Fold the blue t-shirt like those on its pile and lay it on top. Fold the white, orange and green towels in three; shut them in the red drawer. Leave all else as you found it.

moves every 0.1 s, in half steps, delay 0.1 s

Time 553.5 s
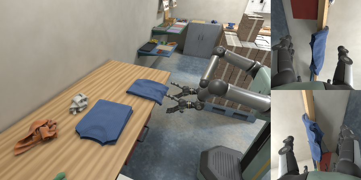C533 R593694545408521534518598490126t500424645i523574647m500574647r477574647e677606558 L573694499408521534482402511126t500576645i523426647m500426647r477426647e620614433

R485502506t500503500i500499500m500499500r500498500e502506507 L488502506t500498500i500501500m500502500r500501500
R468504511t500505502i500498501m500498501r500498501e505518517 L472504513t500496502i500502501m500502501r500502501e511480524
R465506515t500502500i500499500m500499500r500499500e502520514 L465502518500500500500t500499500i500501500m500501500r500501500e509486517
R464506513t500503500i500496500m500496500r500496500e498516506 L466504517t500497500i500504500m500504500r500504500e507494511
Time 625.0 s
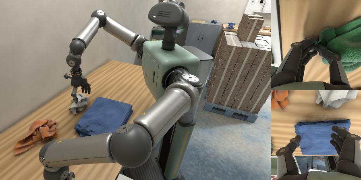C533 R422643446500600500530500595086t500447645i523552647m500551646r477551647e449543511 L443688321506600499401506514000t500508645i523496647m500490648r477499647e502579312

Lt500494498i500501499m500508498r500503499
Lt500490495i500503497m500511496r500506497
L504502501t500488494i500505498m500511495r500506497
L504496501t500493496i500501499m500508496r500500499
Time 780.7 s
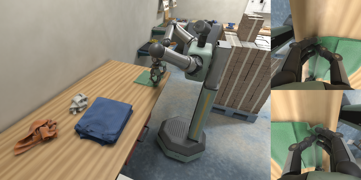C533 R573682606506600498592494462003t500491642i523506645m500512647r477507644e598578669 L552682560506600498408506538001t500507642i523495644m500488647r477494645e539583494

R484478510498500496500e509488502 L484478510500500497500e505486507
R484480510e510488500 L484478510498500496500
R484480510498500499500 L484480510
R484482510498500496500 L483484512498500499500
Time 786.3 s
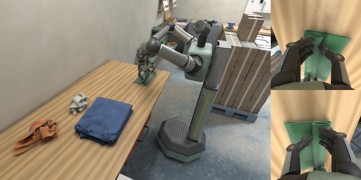C533 R548681619517598493591482463018t500482645i523517647m500517646r477517647e594580665 L528681573517598493409519537013t500516645i523486646m500486646r477485646e536584512

R506496499502500501500t500499500i500501500m500501500r500501500 L506496499t500501500i500498500m500498500r500499500
R506494499t500496500i500505500m500505500r500504500 L507496498500500503500t500504500i500496500m500496500r500496500
R507494498t500499500i500501500m500501500r500501500 L507494498t500502500i500499500m500498500r500499500
R507496498500500503500t500496500i500504500m500504500r500504500 L506494499t500505500i500495500m500495500r500495500
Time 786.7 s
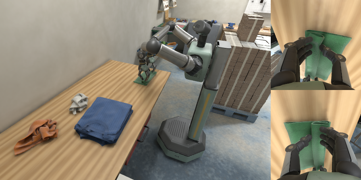C533 R549680619516599494591483463023t500479645i523520647m500520647r477519647e595579666 L528680573516599493409517538020t500519645i523482646m500482647r477482646e536583510

R506496499t500499500i500501500m500501500r500501500 L506496499502500501500t500501500i500499500m500499500r500499500
R506496499t500496500i500504500m500504500r500504500 L507496498t500504500i500496500m500496500r500496500
R506494499t500499500i500501500m500501500r500501500 L505494497t500502500i500499500m500499500r500499500
R506494499502500501500t500496500i500504500m500504500r500504500 L504494498500500503500t500505500i500495500m500495500r500495500
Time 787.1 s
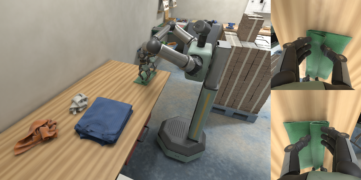C533 R550680619515599494591484463028t500476645i523522647m500522647r477522647e595579666 L529680573515599494409516538026t500523645i523479647m500479647r477479646e536583509

R506496499t500499500i500501500m500501500r500501500 L506496499t500501500i500499500m500499500r500499500
R507496498500500503500t500496500i500504500m500504500r500504500 L508496499t500504500i500496500m500496500r500496500
R507496498t500499500i500501500m500501500r500501500 L507496498t500501500i500499500m500499500r500499500
R507496498t500496500i500504500m500504500r500504500 L506496499500500503500t500505500i500495500m500496500r500495500
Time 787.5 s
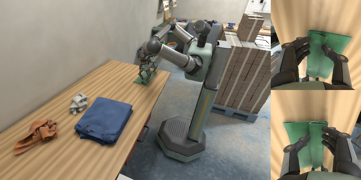C533 R551679618513599495592485463034t500474645i523525647m500525647r477525647e596578667 L530679572514599494409515538032t500526645i523476647m500476647r477476646e537582508

R506496499t500493500i500506500m500506500r500506500 L506496499t500507500i500493500m500493500r500493500
R503496500502500501500t500490500i500509500m500509500r500509500 Lt500510500i500490500m500490500r500490500
R503498500t500491500i500508500m500508500r500508500 Lt500509500i500491500m500491500r500491500
hold
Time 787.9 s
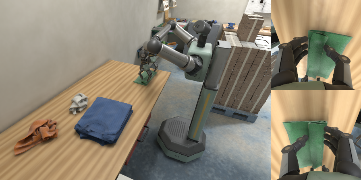C533 R551679618513599495592486463044t500469645i523531647m500531647r477530647e596578667 L531678572513599495408514538044t500531645i523470647m500470647r477470647e537582508

Li500497500r500497500
L503498500
R506500499504500511500r500501500 L507498498504500511500
R510500497510500523500 L512498494510500523500
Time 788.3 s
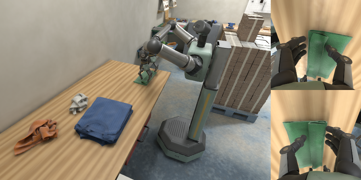C533 R551679618512599496592487463055t500463645i523535647m500535647r477535647e596578667 L530678572512599495408513538055t500537645i523464647m500464647r477464647e537582508

R511498496512500530500 L515498494513500528500e511490468
R508496496512500530500 L511498496512500530500
R506498499512500530500 L507500498512500530500
R504502501512500530500 L506502499513500528500t500501500r500499500
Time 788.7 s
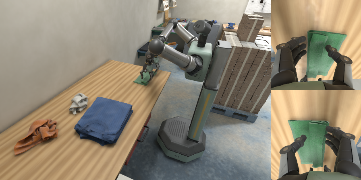C533 R552679618490599504592511462055t500463645i523535647m500536647r477536647e600574668 L532678571490599504408489538055t500537645i523464647m500464647r477464647e539580501

R498504503510500526500t500498500i500502500m500502500r500502500 L499504502513500526500t500502500i500498500m500498500r500498500
R489506504510498523500 L489506507510500523500
R483506509506498515500e496498489 L483506509504500514500
R477504513 L478504511
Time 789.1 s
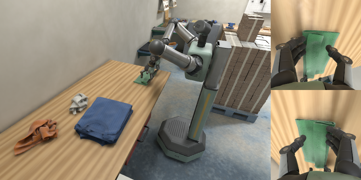C533 R550680618472595512588530465057t500462645i523537647m500537647r477537647e600573667 L530680572472595512412470536058t500538645i523463647m500463647r477463646e539581499

R474502513 L476502511
R476502511 L474500513
R478500511 L476498511
R478498511 L477498513
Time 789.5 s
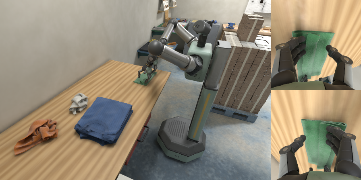C533 R544681621471595512588531465058t500461645i523537647m500537647r477537647e599574666 L524680575472595512412469536059t500539645i523463647m500463647r477463646e538582500

R476498511 L477500513502500501500e497502510
R476500511 L477500513e498500512
R476500511 L476498511
R476498511 L476498511
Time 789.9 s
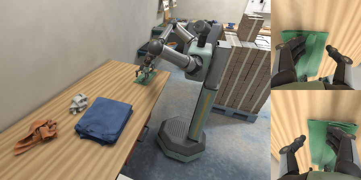C533 R538681624471595512588531465058t500461645i523537647m500537647r477537647e598575667 L519680578471595512412469536059t500539645i523463647m500463647r477463646e538582502

R476498511 L476498511
R477500513 L476498511
R487500507 L485498509
R496498502
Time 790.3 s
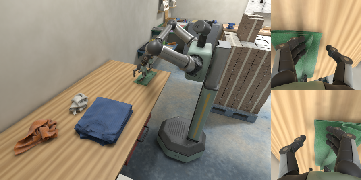C533 R533681626471595512588531465058t500461645i523537647m500537647r477537647e597577667 L513680580471595512412469536059t500539645i523463647m500463647r477463646e537583503

hold
hold
hold
hold
R503480500 L495500503
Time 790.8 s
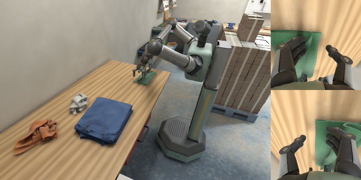C533 R533681626471595512588531465058t500461645i523537647m500537647r477537647e597577667 L513680580471595512412469536059t500539645i523463647m500463647r477463646e537583504

R506462499 L488500508
R515462494e515476494 L486500512
R524474486 L487500513
R531484481 L490500510
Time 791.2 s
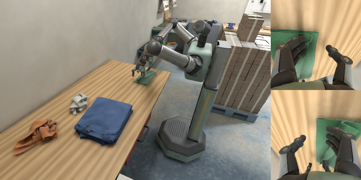C533 R534675626471595512588532465058t500461645i523537647m500537647r477537647e600573666 L510681582471595512412469536059t500539645i523463647m500463647r477463646e536584505

R534490476 L494500508
R537494473 L495498506
R537498473 L495498506
R537500473 L494500508
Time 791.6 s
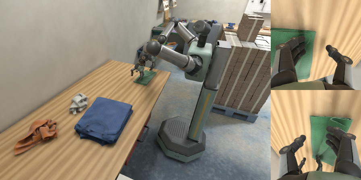C533 R541673620471595512588532465058t500461645i523537647m500537647r477537647e601570665 L508681583471595512412469536059t500539645i523463647m500462647r477463646e536584507

R535502472 L493500509
R532506469 L491498511
R528506471 L491498511
R519504482
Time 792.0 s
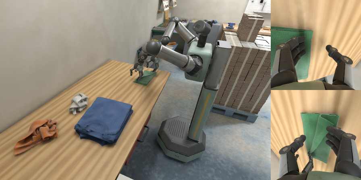C533 R548674614471595512588532465058t500461645i523537647m500537647r477537647e600569662 L506681585471595512412469536059t500539645i523463647m500462647r477463646e535585509

hold
hold
hold
R495504491500508500500 L503500500
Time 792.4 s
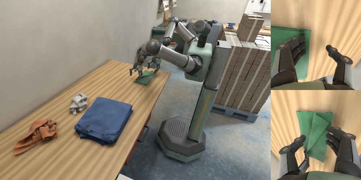C533 R550674612471595512588531465058t500461645i523537647m500537647r477537647e599569661 L505681586471595512412469536059t500539645i523463647m500462647r477463646e535585510

R488508480500516500500e477504464 L503502500m500501500
R486514476500522500500 L504504498
R485516483502524501500
R487520494502520501500 L503500500
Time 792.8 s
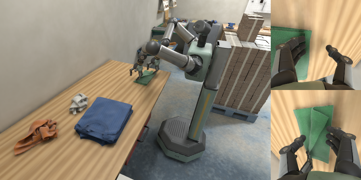C533 R547677608473595516583531454058t500461645i523537647m500537647r477537647e595570655 L505682586471595512412469536058t500539645i523463647m500463647r477463646e535585510

R488520506499518502500
R489518514499514502500 L503500502
R485512519500510500500
R484506520
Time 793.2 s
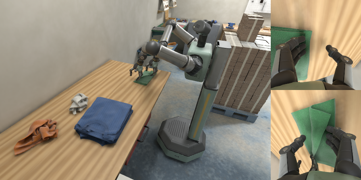C533 R544681609475595519576532444058t500461645i523537647m500537647r477537647e591574652 L505682586471595512412469536058t500539645i523463647m500463647r477463646e535585510

R484500523 Lm500499500
R486498524
R486498524
R486500524
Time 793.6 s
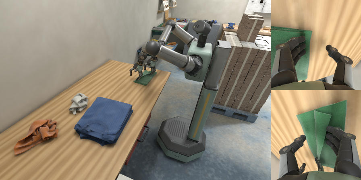C533 R540682614475595519576531443058t500461645i523537647m500537647r477537647e591575654 L505682586471595512412469536058t500539645i523463647m500463647r477463646e535585510

R484498526 L503498500
R484498526
R487498526500498500500
R487498526e506500512
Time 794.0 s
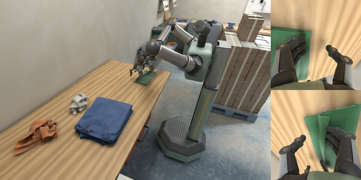C533 R536682620475595519576531443058t500461645i523537647m500537647r477537647e592576657 L505682586471595512412469536058t500539645i523463647m500463647r477463646e535585510

R487498526499496502500e507500511
R487498526
R488498524500498500500
R493498515500498500500
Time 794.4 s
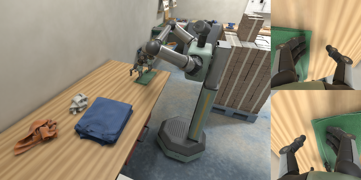C533 R533682626475595518577531445058t500461645i523537647m500537647r477537647e594576660 L505682586471595512412469536058t500539645i523463647m500463647r477463646e535585510

R501500506
hold
hold
R498466506t500500499i500499500m500499500r500499500 L494464508498500499500t500499500i500501500r500501500e508480509
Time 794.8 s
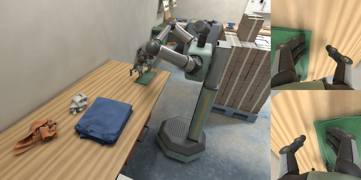C533 R532682627474595518578531445058t500461645i523537647m500537647r477537647e594576662 L505682586471595512412469536058t500539645i523463647m500463647r477463646e535585510

R496436512t500501500r500498500 L485430516497502498500t500498500i500502500m500501500r500502500e516462515
R507424523499500502500t500504500i500498500m500498500 L484414523497504495500t500496499m500502500
R521432535t500501500 L489420527495506491500t500499500m500501500r500501500
R531438545497500500500t500503500r500498500 L491428531494508488500t500498500i500501500m500501500r500501500
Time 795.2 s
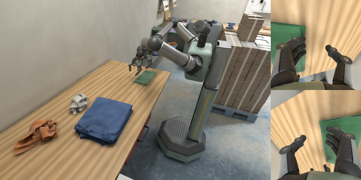C533 R532669631474595518578532445056t500463645i523536647m500536647r477536647e599571664 L502668589475596511412473539055t500537645i523464647m500464647r477464647e538579512

R537448553497500500500t500507499i500496500m500496500r500496500 L492438532494508488500t500494500i500504500m500503500r500504500
R545456559497500500500t500501500i500499500m500499500r500499500 L496446530495506491500t500499500i500501500m500501500r500501500
R549462560497500500500t500505499i500497499m500497499r500497499e567486551 L502454530493504492500t500495500i500503500m500503500r500503500
R551468561499500502500t500499500i500499500m500499500r500499500e568490547 L505462529495504493500t500501500i500501500r500501500
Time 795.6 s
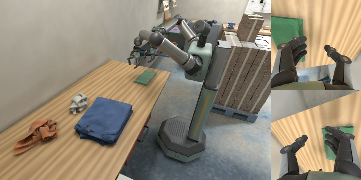C533 R541658643473595516577531445050t500466645i523534647m500534647r477534647e613566675 L501655596484598508412482544051t500534645i523466647m500465647r477466647e541574521

R554472561i500499500e569498548 L504468527498506493500e520482549
R555476559e569506548 L506472525498504493500t500501500r500501500
R556480558498500499500t500499500i500499500m500499500e569510545 L507474523497504495500i500501500m500501500
R556484558497500500500e572514545 L507480523497504495500r500501500e520490549
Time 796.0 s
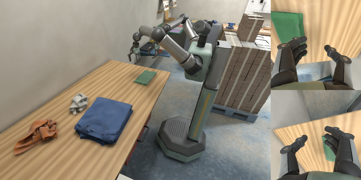C533 R552653656472595515577531445049t500466645i523533647m500533647r477533647e629565685 L502648603490599506413488548050t500534645i523467647m500467647r477467647e545570532

R558486559t500501500r500499500e573518540 L508484525497504495500t500499500m500501500r500501500e523486549
R561486559 L510486523497504495500i500501500m500501500r500501500e521494547
R562488557i500499500m500499500 L511486522497502495500i500501500m500501500r500501500
R562492554500500500500t500503500i500498500m500498500r500498500 L511490519498502496500m500501500r500501500
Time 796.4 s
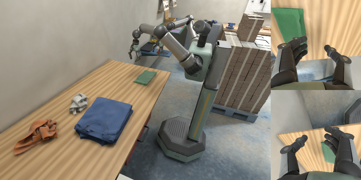C533 R565650670472595514577531444048t500466645i523532647m500532647r477532647e647569695 L504645608494600503414493551048t500534645i523468647m500468647r477468647e550567541

R563492553t500501500i500499500r500499500 L509492520498504496500t500499500i500501500m500501500r500501500
R564494554t500503500i500498500r500498500 L511494519497504495500i500501500r500501500
R563494553498500499500t500500501i500499500r500499500e569546522 L512494520498502496500t500499500m500501500r500501500
R564496551t500500501e569548517 L512496520498502496500t500499500i500501500
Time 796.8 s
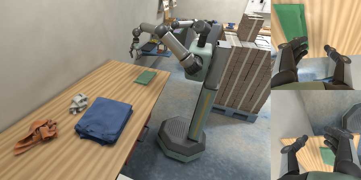C533 R579649683471595513577531444045t500468645i523531647m500531647r477531647e664579703 L506643613498600501415498553047t500533645i523468647m500468647r477469647e553568550

R561496546t500499500e566536507 L510498516498502496500
R537498527e540512498 L508498509
R512496507
hold
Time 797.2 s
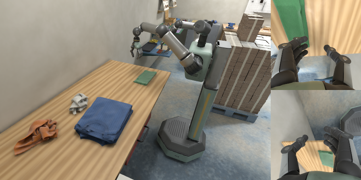C533 R590648691471595512577530444045t500468645i523530647m500531647r477531647e678587705 L508643617500600500416500554046t500533645i523469647m500469647r477469647e555569556

hold
hold
hold
L505498497
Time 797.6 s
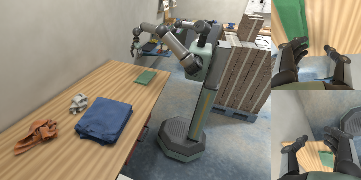C533 R589648691472595513577530444045t500468645i523530647m500531647r477531647e678587704 L507643617500600500416500554046t500533645i523469647m500469647r477469647e555569556

R504496495
hold
hold
hold
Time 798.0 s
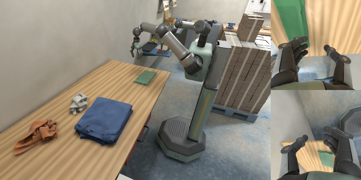C533 R589648691472595513577530444045t500468645i523530647m500531647r477531647e678587704 L508643617500600500416500554046t500533645i523469647m500469647r477469647e555569555

hold
B502502502
B506507505
L499500494 B510514509
B513519512
